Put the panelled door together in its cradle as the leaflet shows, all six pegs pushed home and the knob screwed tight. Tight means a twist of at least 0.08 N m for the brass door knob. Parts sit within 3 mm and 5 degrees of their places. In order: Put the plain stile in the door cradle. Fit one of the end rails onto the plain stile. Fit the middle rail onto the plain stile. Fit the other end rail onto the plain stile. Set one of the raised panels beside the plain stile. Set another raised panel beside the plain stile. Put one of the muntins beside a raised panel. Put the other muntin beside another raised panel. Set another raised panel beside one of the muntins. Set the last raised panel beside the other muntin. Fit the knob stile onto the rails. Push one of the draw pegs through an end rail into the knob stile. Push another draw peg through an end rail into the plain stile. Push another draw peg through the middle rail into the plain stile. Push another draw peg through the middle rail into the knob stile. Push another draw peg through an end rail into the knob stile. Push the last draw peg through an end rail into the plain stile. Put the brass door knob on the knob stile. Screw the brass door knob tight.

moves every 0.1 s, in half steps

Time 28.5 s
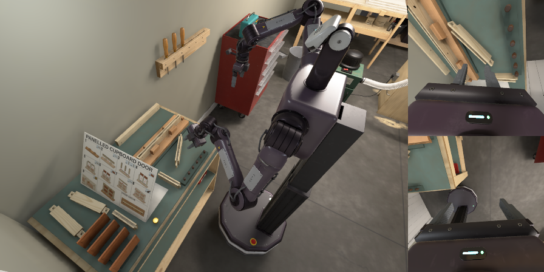C549 R558686514500600500551500586110e629591519 L486724426450585516538537415040e548701340

L464464505459572545500
L469464508454576548500
L475468508450580549500
L486478507443584545500
L496490501436586545500
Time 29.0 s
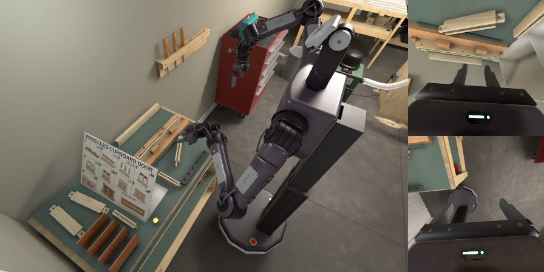C549 R558686514500600500551500586110e629591519 L478716428431567526458491410040e534688326

L504504491432588544500e468438448
L509516480428588539500e478438449
L517530465424588536500
L521540445423588533500
L526550426421586527500
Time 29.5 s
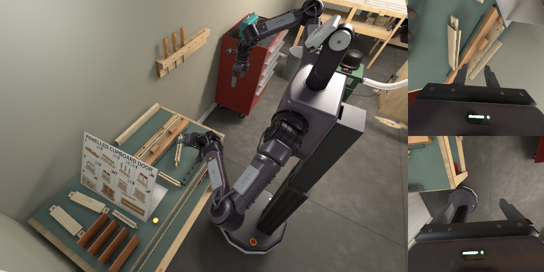C549 R558686514500600500551500586110e629591519 L480722420435565539428430496040e526667311

L529554406420582520500e493410457
L534554387422580513500e498404460
L537550367424578507500e512406462
L541544352426574499500
L547534339430568490500
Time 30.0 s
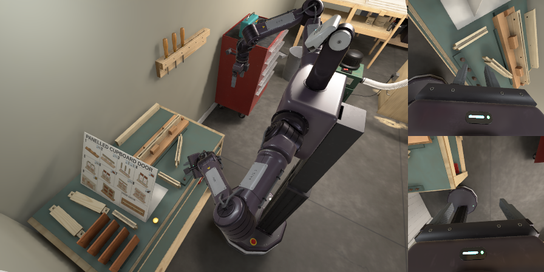C549 R558686514500600500551500586110e629591519 L490736387454585526470457585040e528641299

L553522332436562483500
L561508332442556478500e539422479
L567496332447550474500e546432481
L573482341454544469500e549438486
L581474352460538465500e548442490
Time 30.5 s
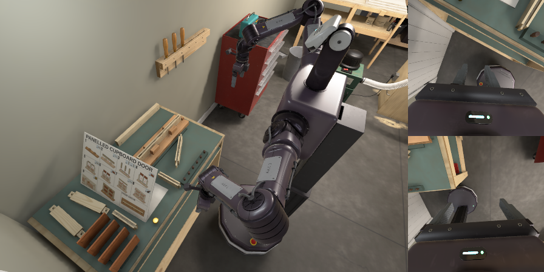C549 R558685514500600500551500586110e629591519 L507737341481598494519509598040e540618293

L583466367466530464500e547450494
L583460383472524466500e547456496
L582460400478520465500e542462499
L578460417484514467500e539468500
L572460430489510472500e539472502
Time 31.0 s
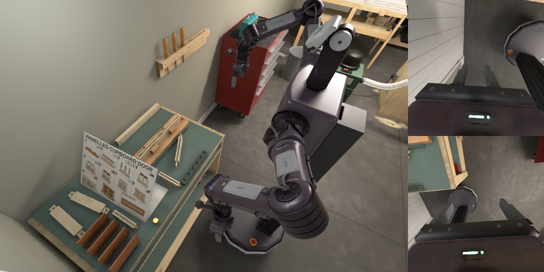C549 R558686514500600500551500586110e628591519 L529727310510596472546521587040e554604293

L566464445492508475500e532478502
L558468460493506478500e524484502
L547474469496504482500e520490503
L537480479497502487500e516492502
L524486486498502491500e508496502
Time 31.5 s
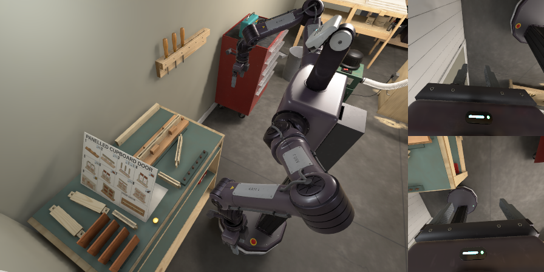C549 R558686514500600500551500586110e628591519 L544719299526591467554515583040e562599294

L512494495
L505498497
hold
hold
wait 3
L503498503
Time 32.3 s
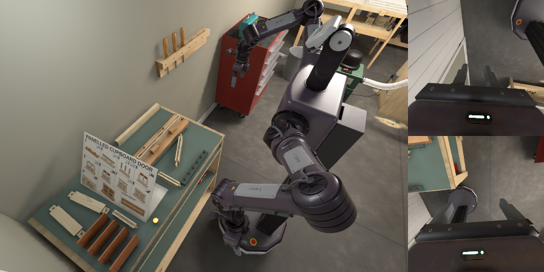C549 R558686514500600500551500586110e628591519 L545718299527590466554515583040e563599294

hold
hold
hold
B501500497
B503498488
L502500501 B505495474
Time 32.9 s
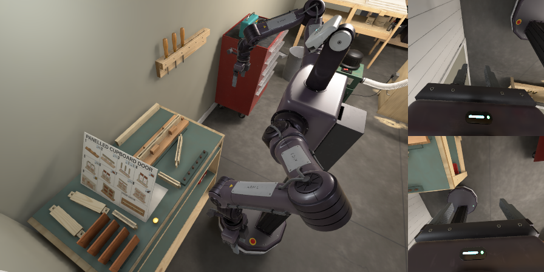C549 R560685516500600500553500585110e630591519 L542718301526590466556514581040e561599295

B508492460
B511489447
B513487438
B514486432
B514486430
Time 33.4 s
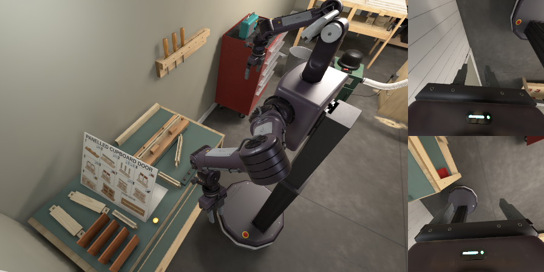C549 R586686535500600500571500571110e653591522 L520718330518590460573514567040e539599317

B514486430
B513486433
B512488439
B510490448
B508492460
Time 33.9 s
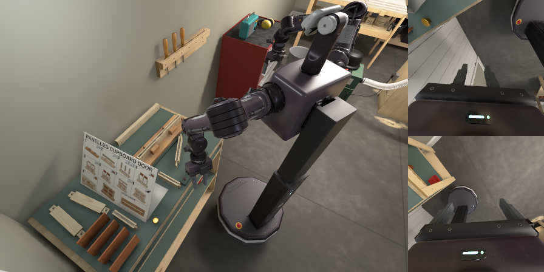C549 R616686547500600500585500552110e680591519 L505718363508590457586515548040e519599347

B505495474
B503498487
B502499492
B505499483
B509498468
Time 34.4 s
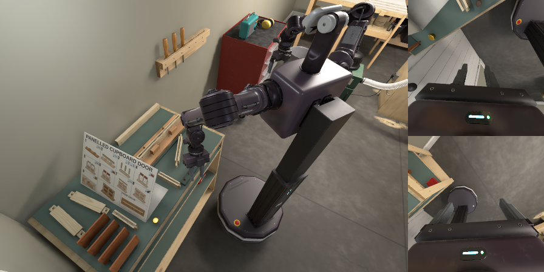C549 R625685548500600500589500546110e687591517 L501718372505590457590514542040e515599357

B513497455
B516496444
B518495436
B519495430
B519495429
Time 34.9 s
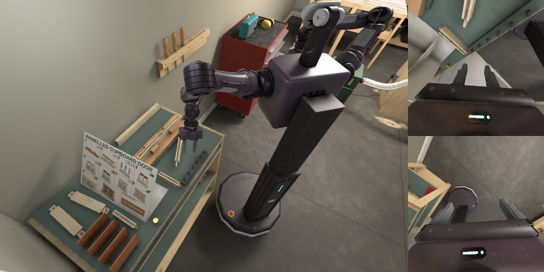C549 R653686553500600500597500524110e704591507 L491718411495590457597514519040e501599390

B519495430
B518495435
B515496443
B513497453
L501498496500500500500 B510498465
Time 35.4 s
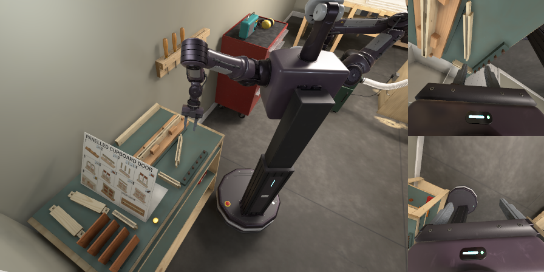C549 R679686550500600500600500502110e720591493 L490718446486590459599515498040e495599426

B506499479
L499500496
hold
hold
hold
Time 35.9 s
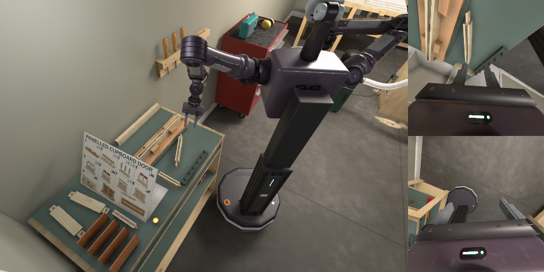C549 R681685548500600500600500500110e722591490 L490718449485590459599514496040e495599432

hold
hold
hold
hold
hold
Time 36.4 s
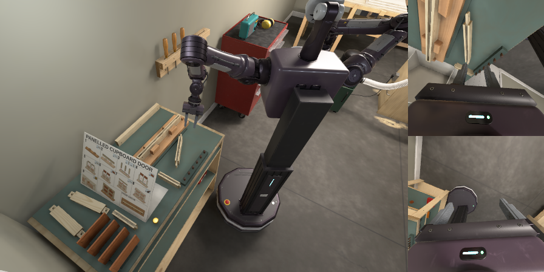C549 R681686549500600500600500500110e722591491 L490718450485590459599514496040e495599432

L499520489501508496500
L499544481502516492500
L497564472505524489500
L496578468506530485500
L497580466506530485500
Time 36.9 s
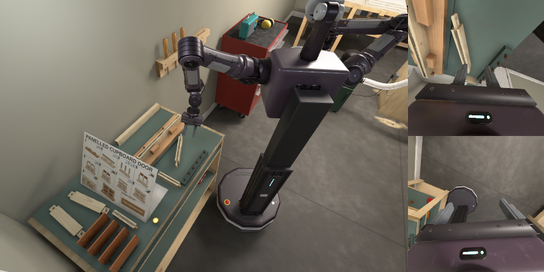C549 R681686549500600500600500500110e722591491 L489734444487593465597505476040e492602435

L496570468506526487500e481530516
L497546479504518491500e488524507
L499524487503510497500
L502508494
L503500497
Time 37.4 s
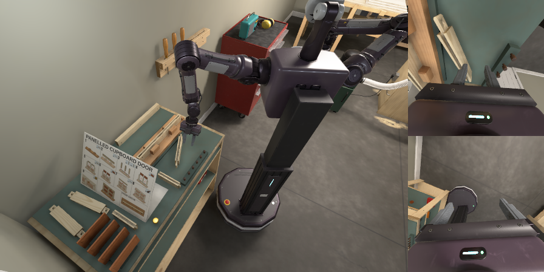C549 R681686549500600500600500500110e722591491 L488744440488594468594500465040e489607438

hold
hold
hold
L491504496496494501500
L477510494489486501500
L465514493485478502500
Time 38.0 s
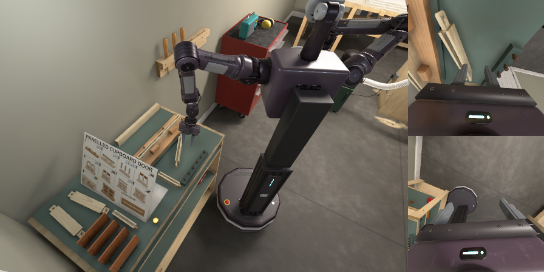C549 R682686549500600500600500500110e722591491 L486745439489593464595500470040e487609440

L457518489482472504500
L457522489482472506500
L463524490482474506500
L475526493487482503500
L487530494493490502500
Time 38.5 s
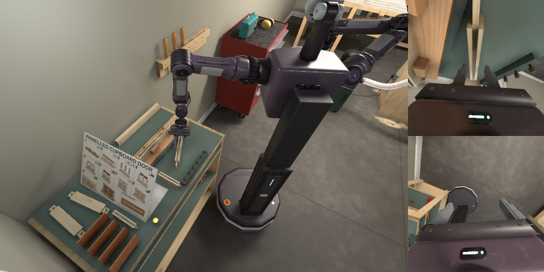C549 R681685549500600500600500500110e722591491 L475751437496586448600500493040e483622449

L495532495498496501500
L501530498
L502522499
L502512499
hold
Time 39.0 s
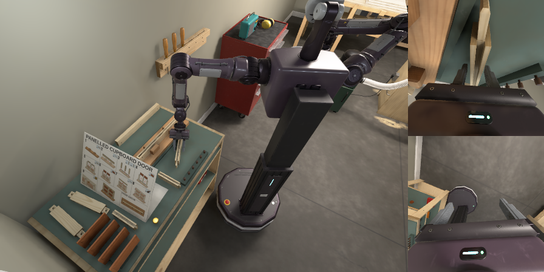C549 R681685549500600500600500500110e722591491 L475758437497585447600500495040e481628453

hold
L501500498500500500460
hold
L502498499
hold
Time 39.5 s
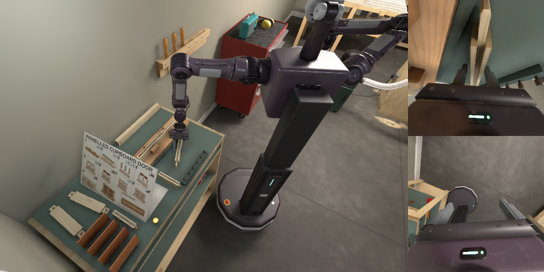C549 R681685549500600500600500500110e722591491 L475759437497585447600500495036e481628454

hold
hold
hold
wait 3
L502486499
L502472499502500501500
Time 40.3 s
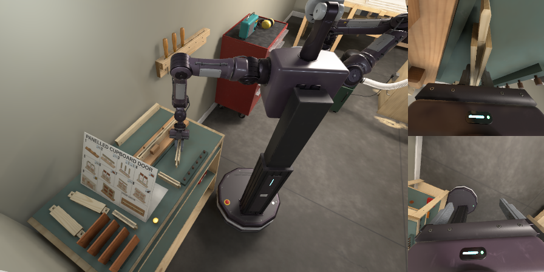C549 R681686549500600500600500500110e722591491 L475758437497585447600500495022e482627453

L501462502505500497500
L502458509508502494500
L501460519517504490500e514458456
L501464527524504486500e518452455
L504468532529504483500e520458456
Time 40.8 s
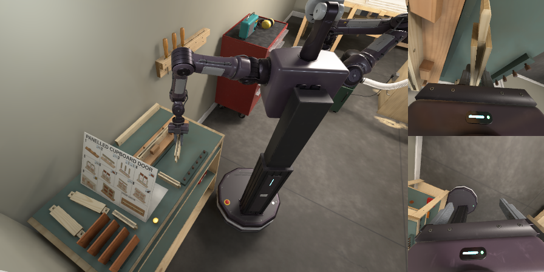C549 R681686549500600500600500500110e722591491 L475748441502591459599494492022e485616443

L503468536532506481500e521462460
L502470538534508482500
L502468538534508482500
L502468540533506484500
L500466539535506486500
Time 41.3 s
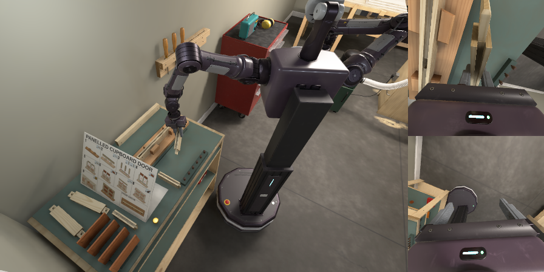C549 R681686549500600500600500500110e722590491 L475739452517598488596481481022e491606433

L500466537535508486500
L501466535535508486500
L502466538537506487500e519498468
L502466538536506489500e517504467
L500464537536506491500e513506473
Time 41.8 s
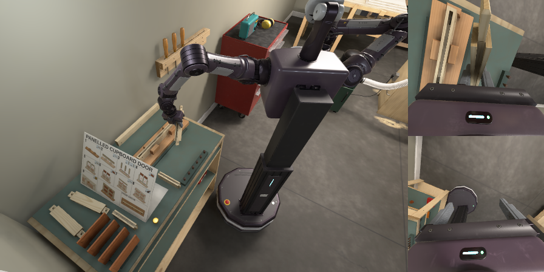C549 R681686549500600500600500500110e722591491 L475730464529594519592478468022e496603424

L501462535536506491500e513506473
L502464538537506491500e512512472
L500464537537506491500e512516472
L500462537537506493500
L501462535537504493500
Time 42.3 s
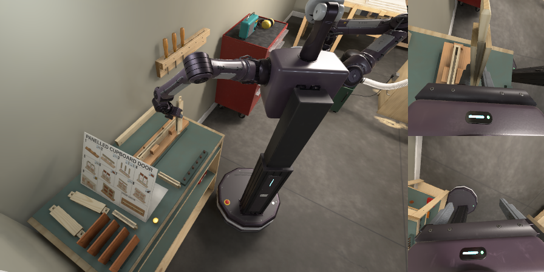C549 R681686549500600500600500500110e722591491 L475720474538579548588485455022e500607417

L499460535536504495500
L501460535536502495500
L500462533536502497500
L501468529532502496500
L501476521523502498500
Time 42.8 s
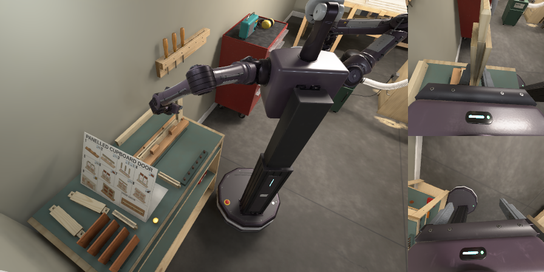C549 R681685549500600500600500500110e722591491 L474710484542558570586497450022e503615409

L499484510515500500500
L501490504
hold
hold
hold
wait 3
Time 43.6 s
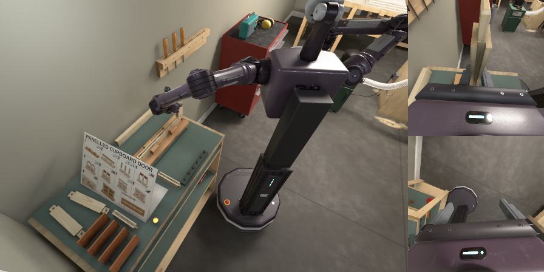C549 R681685549500600500600500500110e722591491 L474709486542553573586500450022e503617408

L497502510
L492508523
L487514534
L485518540
L489520532
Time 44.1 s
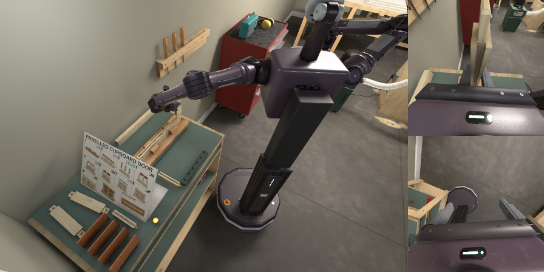C549 R681685549500600500600500500110e722591491 L471712493543553573586500450022e499621412

L493520517
L498520506
L502520499
L503522497
L501524498
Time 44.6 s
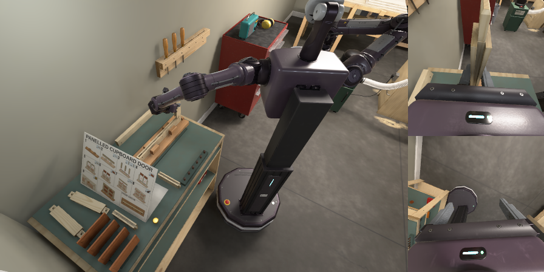C549 R681685549500600500600500500110e722591491 L470718496542553573586500450022e496625415

L501522498
L502516499e498518499
L503510497e500514500
L503504497
hold
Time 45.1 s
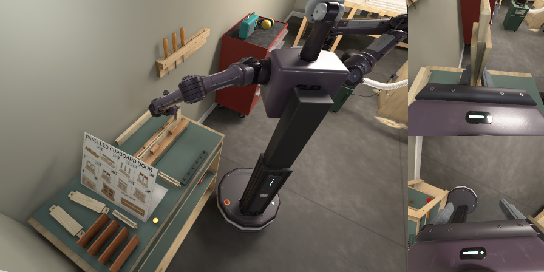C549 R682686549500600500600500500110e722591491 L470722496542553574586501450022e495629415

hold
hold
L501506498501500498514
hold
L502506499
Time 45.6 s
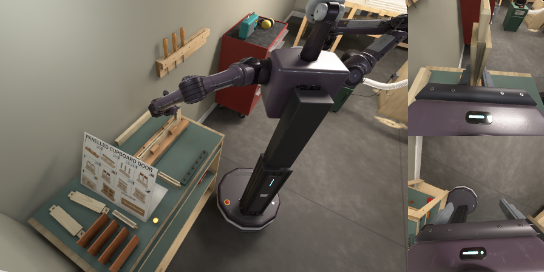C549 R682686549500600500600500500110e722591491 L470722496543552574586500450022e495629416

hold
hold
hold
hold
hold
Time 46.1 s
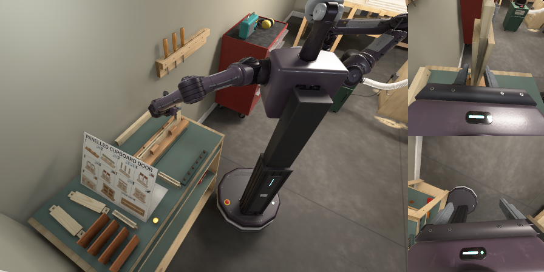C549 R681685549500600500600500500110e722591491 L469723496543552574586500450036e495629416

hold
hold
L502496499
hold
L503498497
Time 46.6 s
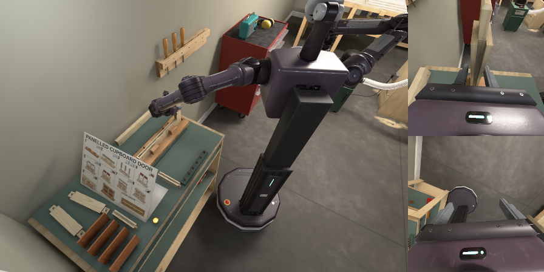C549 R681685549500600500600500500110e722591491 L470723496543552574586500450036e495629416

hold
hold
L495490486
L488480474499500502506
L483468464498498501500
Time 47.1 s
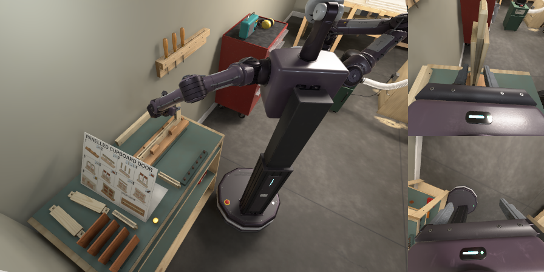C549 R681686549500600500600500500110e722591491 L468720492542553573587500450036e496627415

L479456461498496499513
L483438469494490500500
L487422480489482501519
L492408492487476501500
L494404498485474500507e555450463
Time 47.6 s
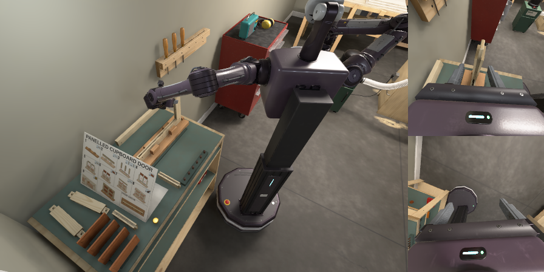C549 R681685549500600500600500500110e722591491 L463700487530560574593497464061e505614407

L491422504488476499500e542464476
L485444509492482500500e521460499
L483456510494486500500e508426533
L482456514494484500500e501406558
L465454530494480500500e497436551
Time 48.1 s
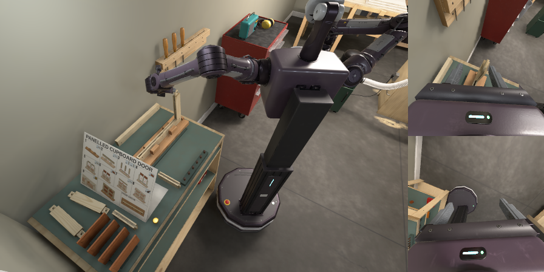C549 R681685549500600500600500500110e722591491 L458685491517567572598494482062e511596411

L447456550494476500500
L434472561494480500500
L429488564496486501500
L432496563
L442498557
